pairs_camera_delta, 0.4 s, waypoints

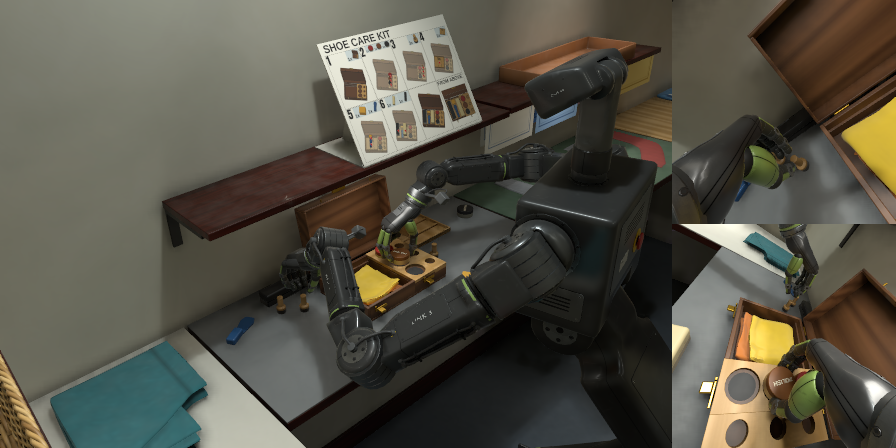R 167 79 1590, 9 92 39, -96 19 -22, 42, tips 14 17 124, 24 74 125, 5 74 126, -10 43 56, -22 42 51. L -72 149 1471, -2 82 57, 65 45 -62, 11, tips 15 -34 124, 21 -60 125, 4 -60 125, -12 -60 121, -28 -62 109. Base. Camera 913, -6 -87 -48

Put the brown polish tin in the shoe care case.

R: position x=-2 y=+1 z=+4 grip=-15 thumb thumb_x=+1 thumb_y=+21 thumb_z=-4 index index_x=-1 index_y=-10 index_z=-2 middle middle_x=+0 middle_y=-10 middle_z=-3 ring ring_x=+0 ring_y=+0 ring_z=+0 little little_x=+0 little_y=+0 little_z=+0 | L: position x=+0 y=+0 z=+0 thumb thumb_x=+0 thumb_y=+0 thumb_z=+0 index index_x=+0 index_y=+1 index_z=+0 middle middle_x=+0 middle_y=+0 middle_z=+0 little little_x=+0 little_y=+0 little_z=+0
